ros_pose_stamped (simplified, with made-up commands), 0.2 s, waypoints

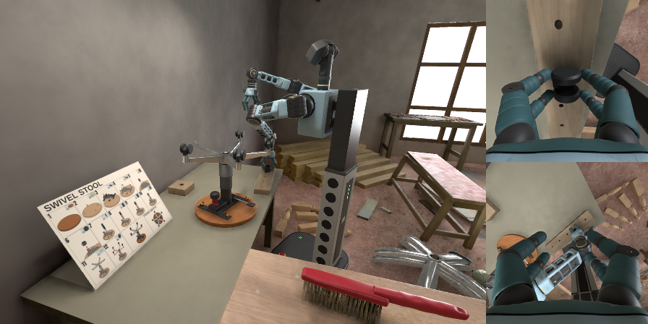R 535 2 470, 0 0 -100, -22 -98 0, 58, tips 19 -37 131, 19 37 131, -19 37 131, -19 -36 131. L 395 -35 71, 0 0 -100, -87 -49 0, 40, tips 19 27 132, 19 -29 132, -19 -29 132, -19 28 131. Base. Camera -490 1272 670, 61 -72 -34, -75 -66 2
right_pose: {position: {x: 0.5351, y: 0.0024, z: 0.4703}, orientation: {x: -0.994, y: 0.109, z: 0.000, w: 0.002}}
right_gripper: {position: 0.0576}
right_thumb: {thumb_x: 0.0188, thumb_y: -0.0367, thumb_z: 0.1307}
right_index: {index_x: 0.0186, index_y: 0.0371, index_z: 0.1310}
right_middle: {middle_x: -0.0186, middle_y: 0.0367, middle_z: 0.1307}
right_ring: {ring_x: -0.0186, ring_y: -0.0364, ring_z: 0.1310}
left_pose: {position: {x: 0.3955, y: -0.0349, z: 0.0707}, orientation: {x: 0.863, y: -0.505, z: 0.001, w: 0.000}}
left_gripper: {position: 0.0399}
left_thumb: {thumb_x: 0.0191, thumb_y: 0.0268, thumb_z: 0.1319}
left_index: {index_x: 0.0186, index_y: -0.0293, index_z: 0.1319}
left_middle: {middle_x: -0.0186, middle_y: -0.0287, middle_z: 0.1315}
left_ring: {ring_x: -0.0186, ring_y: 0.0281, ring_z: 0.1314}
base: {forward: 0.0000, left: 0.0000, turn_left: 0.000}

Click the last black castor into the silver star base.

right_pose: {position: {x: 0.5351, y: 0.0025, z: 0.4702}, orientation: {x: -0.994, y: 0.109, z: 0.000, w: 0.002}}
right_gripper: {position: 0.0573}
right_thumb: {thumb_x: 0.0188, thumb_y: -0.0366, thumb_z: 0.1308}
right_index: {index_x: 0.0186, index_y: 0.0367, index_z: 0.1309}
right_middle: {middle_x: -0.0186, middle_y: 0.0376, middle_z: 0.1307}
right_ring: {ring_x: -0.0186, ring_y: -0.0368, ring_z: 0.1310}
left_pose: {position: {x: 0.3956, y: -0.0348, z: 0.0705}, orientation: {x: 0.863, y: -0.505, z: 0.000, w: 0.000}}
left_gripper: {position: 0.0226}
left_thumb: {thumb_x: 0.0186, thumb_y: 0.0069, thumb_z: 0.1239}
left_index: {index_x: 0.0186, index_y: 0.0006, index_z: 0.1194}
left_middle: {middle_x: -0.0186, middle_y: 0.0003, middle_z: 0.1200}
left_ring: {ring_x: -0.0186, ring_y: 0.0002, ring_z: 0.1199}
